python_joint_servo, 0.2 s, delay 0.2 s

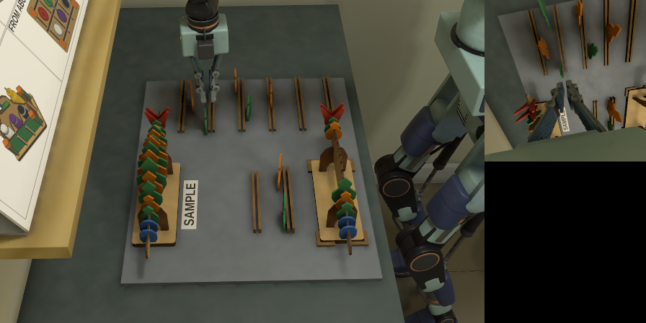R joints -21 56 -37 72 33 63 71, 641 11 141, 0 0 -100, -100 -2 0, 8. Torso joints 402. Base. Camera 672 1150 1097, -6 -69 -72, -99 10 -1
arm.servo_j([-0.373, 0.972, -0.638, 1.262, 0.585, 1.095, 1.233])
arm.gripper.move(0.008)
torso.move(0.402)
base.move(0.000, 0.000, 0.000)

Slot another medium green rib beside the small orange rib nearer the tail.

arm.servo_j([-0.340, 1.009, -0.631, 1.224, 0.600, 1.089, 1.245])
arm.gripper.move(0.009)
